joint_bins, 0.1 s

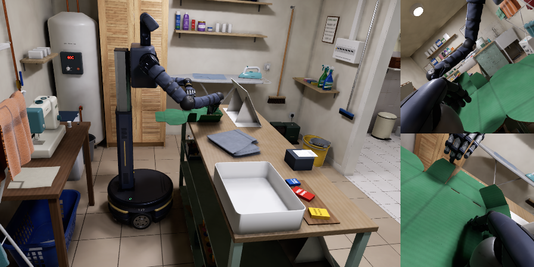R joints 45 23 -54 74 83 -69 -53, 520 -45 16, -10 6 -99, 7 100 5, 96, tips 14 -11 123, 21 104 125, 4 104 125, -12 107 121, -28 104 102. L joints 5 42 -17 103 111 -72 -80, 384 147 80, 0 -56 -83, 2 83 -56, 53, tips 15 -9 125, 21 -77 126, 4 -76 126, -12 -77 122, -28 -79 109. Torso joints 782. Base. Camera 2 -2078 769, 20 90 -40, 98 -19 7

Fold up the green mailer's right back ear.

128 128 128 129 128 128 129 240 129 127 127 128 128 128 128 128 128 128 128 128 128 128 128 127 131 131 129 131 126 128 99 128 127 128 128 128 128 128 128 128 128 128 128 128 128 128 128 128 128 128
